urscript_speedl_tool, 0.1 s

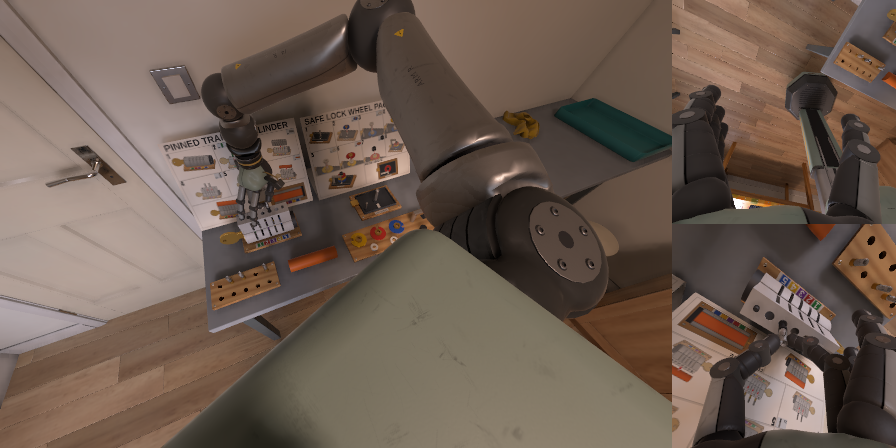R -210 516 434, -2 100 -1, -48 -2 -88, 5, tips 0 -13 144, 23 78 145, 0 10 146, -23 78 145. L -505 258 15, 0 100 0, 75 0 66, 126, tips 0 76 145, 23 -74 147, 0 -74 147, -23 -74 147. Base. Head -41 56. Camera 688, 0 83 56, 100 0 0

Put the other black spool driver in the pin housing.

speedl(in_tool([-0.008, -0.001, 0.012, 0.00, 0.00, 0.00]), a=5) # right
rq_move(255) # right
set_thumb([0.000, 0.000, 0.000]) # right
set_index([0.000, 0.000, 0.000]) # right
set_middle([0.000, 0.000, 0.000]) # right
set_ring([0.000, 0.000, 0.000]) # right
speedl(in_tool([0.000, 0.000, 0.000, 0.00, 0.00, 0.00]), a=5) # left
rq_move(0) # left
set_thumb([0.000, 0.000, 0.000]) # left
set_index([0.000, 0.000, 0.000]) # left
set_middle([0.000, 0.000, 0.000]) # left
set_ring([0.000, 0.000, 0.000]) # left
set_base([0.000, 0.000, 0.00])
set_head([0.00, 0.00])
